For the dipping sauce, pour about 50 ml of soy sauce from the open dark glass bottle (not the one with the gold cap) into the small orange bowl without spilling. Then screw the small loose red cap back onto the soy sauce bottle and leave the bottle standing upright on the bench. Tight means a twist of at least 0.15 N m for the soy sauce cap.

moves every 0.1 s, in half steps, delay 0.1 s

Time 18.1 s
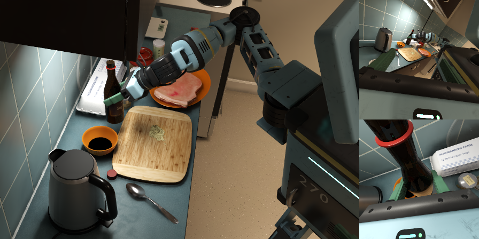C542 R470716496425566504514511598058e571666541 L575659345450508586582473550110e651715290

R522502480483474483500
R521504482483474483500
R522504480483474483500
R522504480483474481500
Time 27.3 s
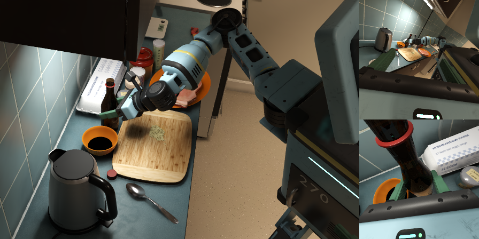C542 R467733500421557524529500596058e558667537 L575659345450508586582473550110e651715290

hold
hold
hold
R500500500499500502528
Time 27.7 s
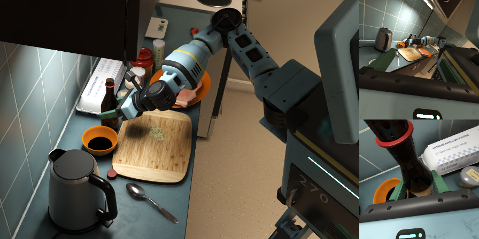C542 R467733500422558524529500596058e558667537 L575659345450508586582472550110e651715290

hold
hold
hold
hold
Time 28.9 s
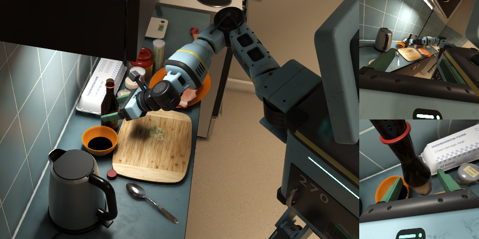C542 R470732499421557523529500596086e561666538 L575659345450508586582473550110e651715290

R548472449506488477487
R534484429510480459500
R516496412513472445489
R503512401511462438500
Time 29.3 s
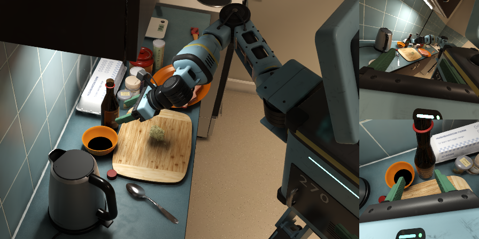C542 R481725488431569520520491598073e560663537 L575659345450507586582473550110e651715290

R496524392507456432490
R491534393502454435500
R489544400498454440493
R488546415495458447500
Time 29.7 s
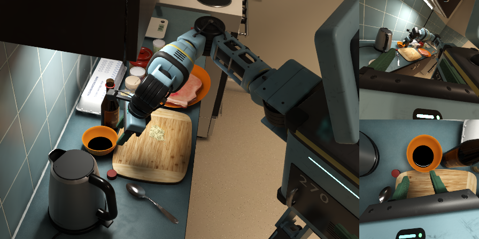C542 R480730466466594509483484597051e539673527 L575659345450508586582473550110e651715290

R489542430494464458500
R491532454495476473500
R493520472495486483500
R496510488496492492500
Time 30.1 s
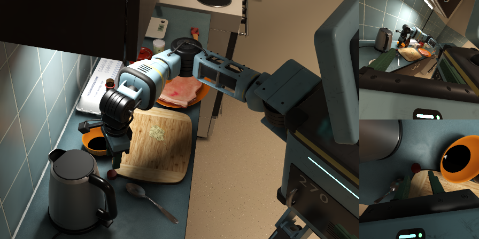C542 R478739450497600501455498589044e525683513 L575659345450508586582472550110e651715290

R499502497498498499497
hold
hold
hold
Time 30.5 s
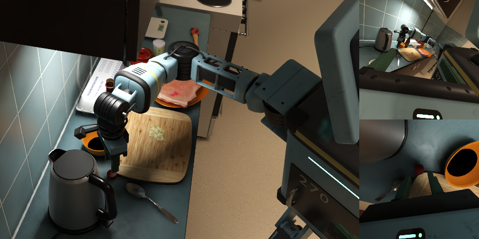C542 R478740449500600499452501588041e524684511 L575659345450508586582473550110e651715290

hold
R500506500
R500514500502500501500
R500524500
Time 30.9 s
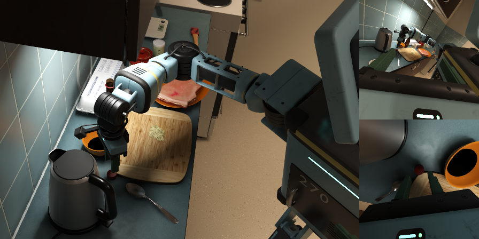C542 R478741449500600499452501588041e524684511 L575659345450508586582473550110e651715290

R498530499
R498534499
R500536500e500500500
R500532500
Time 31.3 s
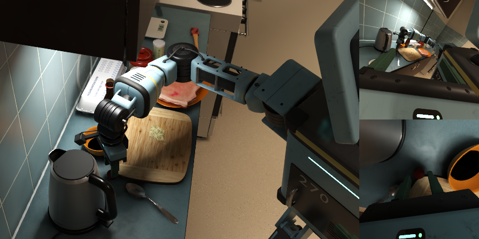C542 R478747449500600500452500588041e524686510 L575659345450508586582473550110e651715290

R500522500
R500514500
R500506500
R500502500
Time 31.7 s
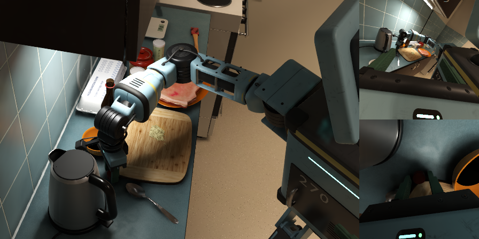C542 R478752449500600500452500588041e524686510 L575659345450508586582473550110e651715290

hold
R500500500500500500460
hold
hold
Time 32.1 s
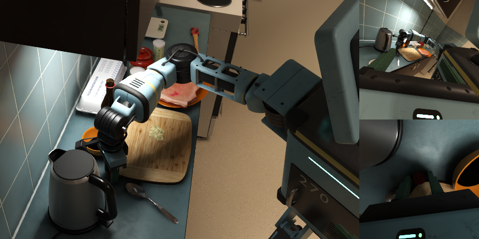C542 R478752449500600500452500588036e524686510 L575659345450508586582473550110e651715290

hold
hold
hold
R500492500
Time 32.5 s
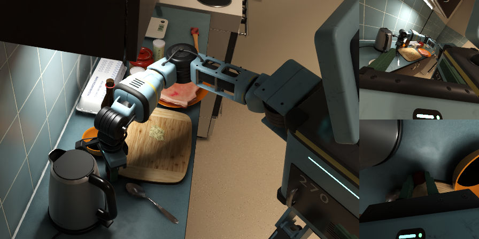C542 R478752449500600500452500588029e524686510 L575659345450508586582473550110e651715290

R499482502500498500500
R501462504500496500500
R504444508500492500500
R507430515500476500500
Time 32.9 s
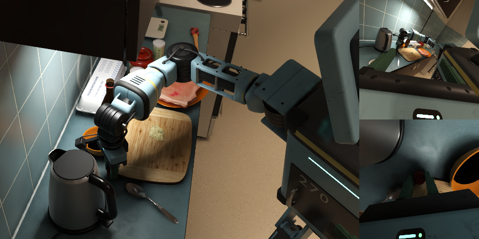C542 R478748449500600500451500587029e524685511 L575659345450508586582473550110e651715290

R509422522500458500500
R511420534500436500500
R513422543500418500500
R514424551500410500500
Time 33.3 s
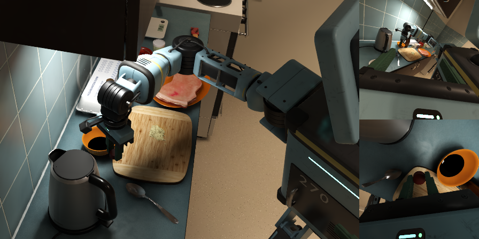C542 R479731454499600500427499568029e527680515 L575659345450507586582473550110e651715290

R513424558501404498500
R511428563501402498500
R508430567500402500500
R506436568500404500500
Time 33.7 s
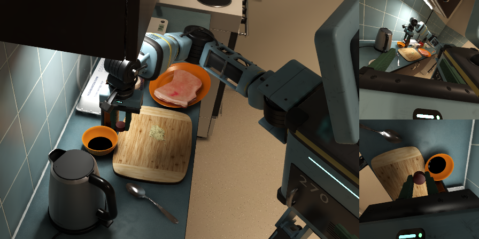C542 R482715466500600500400500503029e534675522 L575659345450507586582473550110e651715290

R499442568502406501500
R492452565502408501500
R487460561500410500500e508498507
R479468558500412500500e501504503
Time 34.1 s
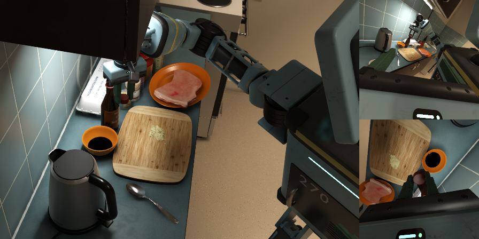C542 R482703479499600500417499444029e539672527 L575659345450507586582473550110e651715290

R472476556500412500500
R466486549502414501500
R464494542502420501500
R465498532501436503500
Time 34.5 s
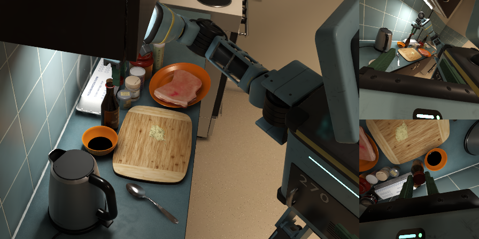C542 R476696494500600499477500403029e539672526 L575659345450508586582473550110e651715290

R474502520501458503500
R486502510500476500500
R495502502500490500500
hold
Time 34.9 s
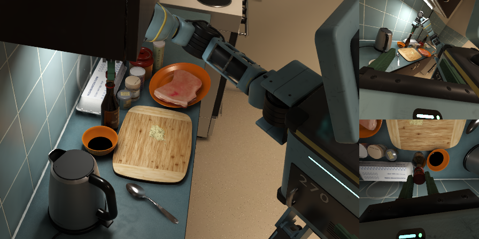C542 R470696499500600500512500401029e536673524 L575659345450508586582473550110e651715290

R500500500
hold
R500502500
R500508500
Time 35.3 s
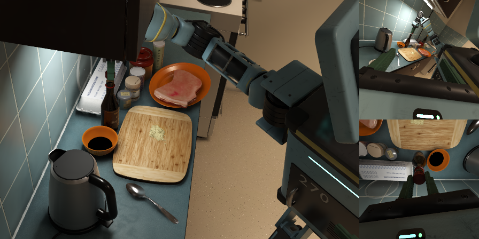C542 R470696499500600500513500401029e536673524 L575659345450508586582473550110e651715290

R499512502
R497512501
R498510499
hold
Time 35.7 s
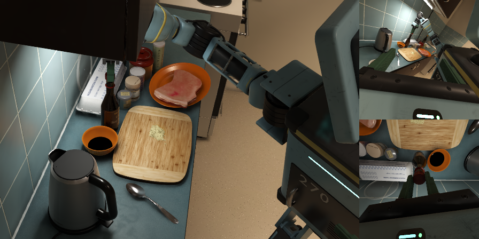C542 R470698499500600500513500401029e537673525 L575659345450508586582473550110e651715290

hold
hold
hold
R501502498
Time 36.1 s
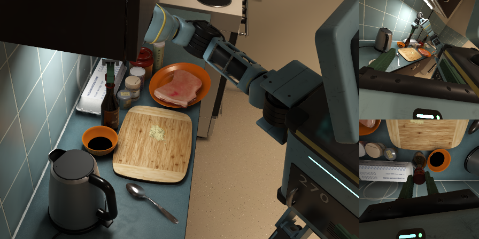C542 R470699499500600500513500401029e537673525 L575659345450508586582473550110e651715290

hold
R500504500
R500506500
R500508500
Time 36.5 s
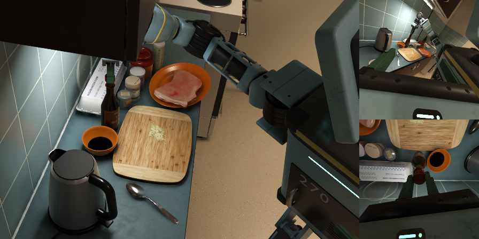C542 R470699499500600500513500401029e537673525 L575659345450508586582473550110e651715290

R500508500
R500508500
R500508500
R500508500
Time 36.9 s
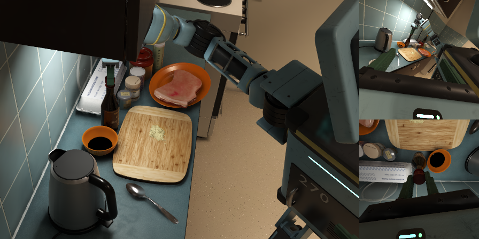C542 R470701499500600500513500401029e538672525 L575659345450508586582473550110e651715290

R500508500
R500508500
R500506500
hold
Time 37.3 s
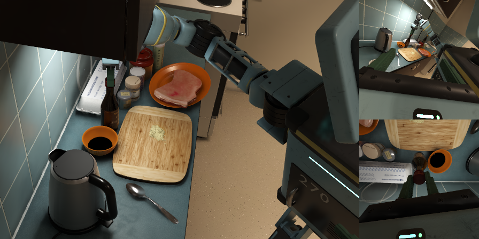C542 R470702499500600500513500401029e538672526 L575659345450508586582473550110e651715290

hold
R500508500498504499500
R500512500500522500500
R498518499500546500500
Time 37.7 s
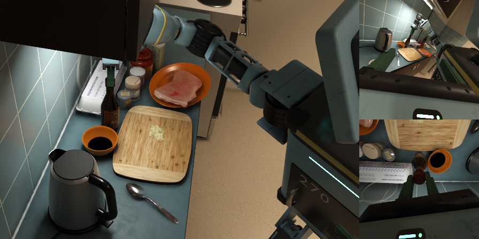C542 R470702499500600500512500401029e538672526 L575659345450507586582473550110e651715290

R498524499499564497500
R497530501499574497500
R496534501499578497500
R496536501499578497500
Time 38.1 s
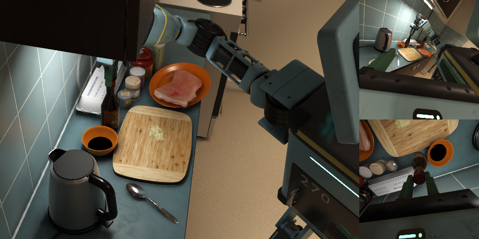C542 R471703498499600500469500405029e539672526 L575659344450507586582473550110e651715290

R496538501499578497500
R497538501499578496500
R497538503499578496500
R495538502499578496500
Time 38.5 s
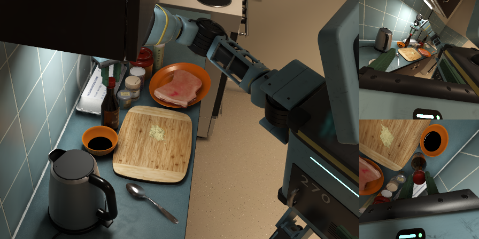C542 R470703498498600500421498439029e539672526 L575659344450507586582473550110e651715290

R497540501500580494500
R497540501500580494500
R497540503499578496500
R497540503500578494500
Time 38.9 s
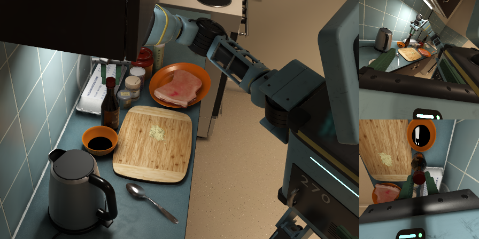C542 R470703498498600500400498494029e539671526 L575659344450507586582473550110e651715290

R497540503498578493500
R495540502498578493500
R497540503500578494500
R497538501500580494500
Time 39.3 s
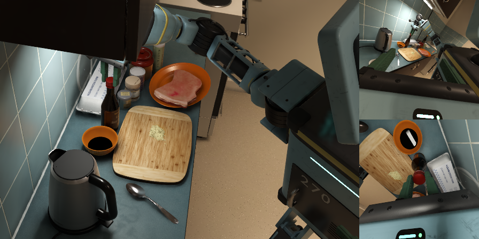C542 R470703498498600499413499550029e539671526 L575659344450507586582473550110e651715290

R497540503499580496500
R497540503499578496500
R497540501500578494500
R497540501500578494500
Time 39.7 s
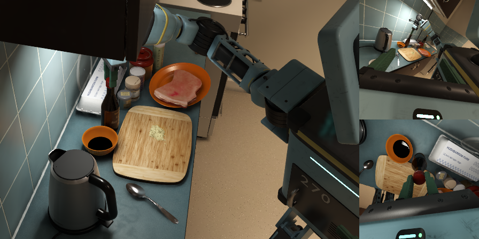C542 R470703498497600500450499587029e539671527 L575659344450507586582473550110e651715290

R497540503500578494500
R497540503500578494500
R497542501500580494500
R499542502500580494500
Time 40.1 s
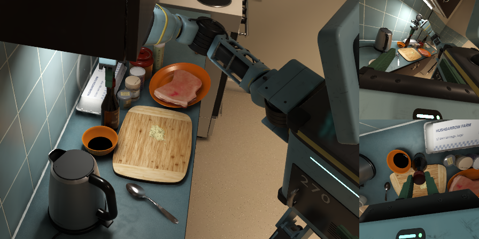C542 R470703498498600500507500600029e539670527 L575659344450507586582473550110e651715290

R499542502499574496500
R497542501499564496500
R497542501500558494500
R496542501500554494500
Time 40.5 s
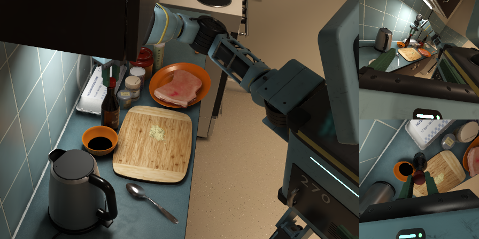C542 R470703499497600500564502577029e540670527 L576659344450507586582473550110e651715290

R496542499500554494500
R498542499500556494500
R497542501499556496500
R497542501499554496500
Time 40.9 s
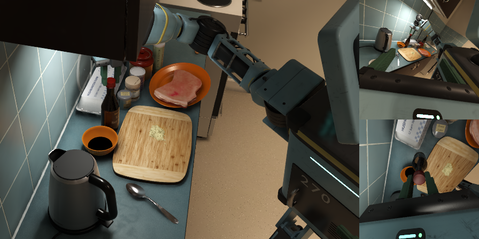C542 R470703499498600500587502549029e540670527 L576659344450507586582473550110e651715290

R498542499500548494500
R496542499500534494500
R494542498499522496500
R495542496499518496500
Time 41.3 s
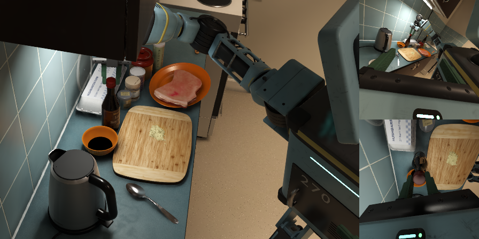C542 R470703499498600500599502512029e540669527 L576659344450507586582473550110e651715290

R495544496499520496500
R493504502500500500500
hold
hold
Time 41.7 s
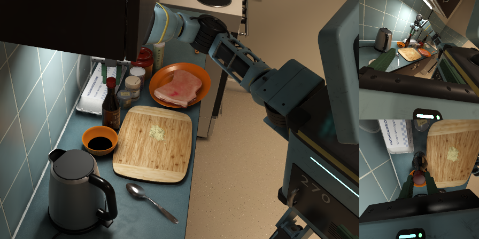C542 R470703499498600500600502504029e540669527 L575659344450507586582473550110e651715290

hold
hold
R497506501500500500522
hold
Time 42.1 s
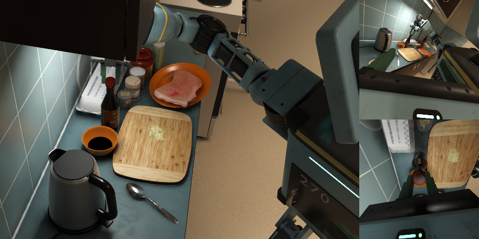C542 R470703499498600500600502506029e540669527 L575659345450507586582473550110e651714290

R500504500
hold
hold
R500496500
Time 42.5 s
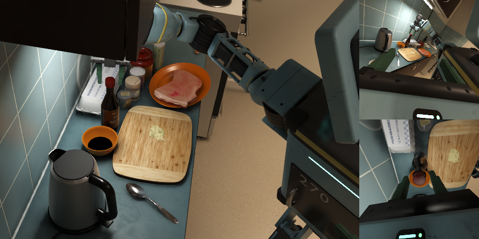C542 R470704500498600499600502506051e541669527 L575659345450508586582473550110e651714290

R500488500
R503476499
R505464498501500503500
R515460495504500508500
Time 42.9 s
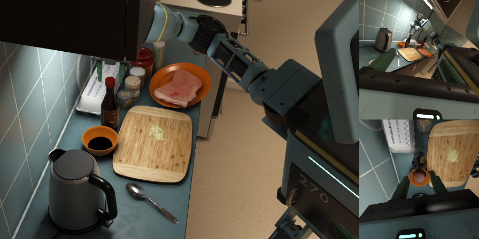C542 R470701500498600500600502506051e540669527 L575659345450508586582473550110e651714290

R531464490505500515500
R545470486508500524500
R559480483511500529500
R564486480510500533500e584472538
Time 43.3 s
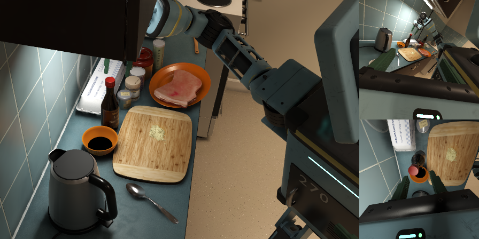C542 R474693498489599503599511506051e547665531 L575659345450508586582473550110e651714290

R567490479510500533500e584482534
R562492480510500531500
R555492481509500529500
R543492487505500521500
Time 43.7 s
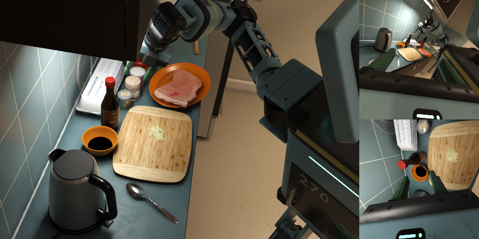C542 R490689493461591512592538508051e565660539 L575659345450508586582473550110e651714290

R526494492504500512500
R512498496502500505500
hold
R501502498500500500500
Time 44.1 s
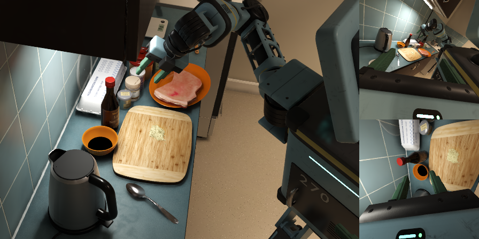C542 R497688491451586515587548510051e573659540 L575659345450508586582473550110e651714290

hold
R500500500
hold
hold
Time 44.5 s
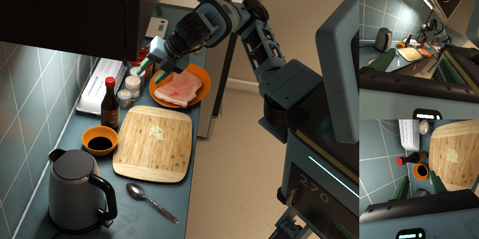C542 R497688491451586515587548510051e573659540 L575659345450508586582473550110e651714290

hold
hold
hold
hold
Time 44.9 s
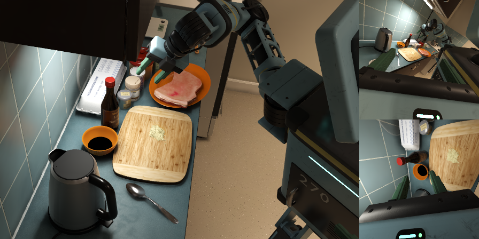C542 R497688491451586515587548510051e573659540 L575659345450508586582473550110e651714290

hold
hold
hold
hold
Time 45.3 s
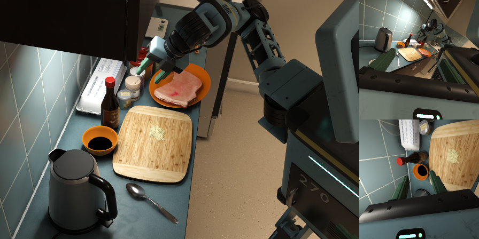C542 R497688491451586515587548510051e573659540 L575659345450508586582473550110e651714290

hold
hold
hold
hold
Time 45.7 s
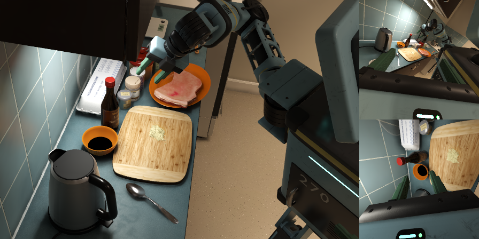C542 R497688491451586515587548510051e573659540 L575659345450508586582473550110e651714290

done
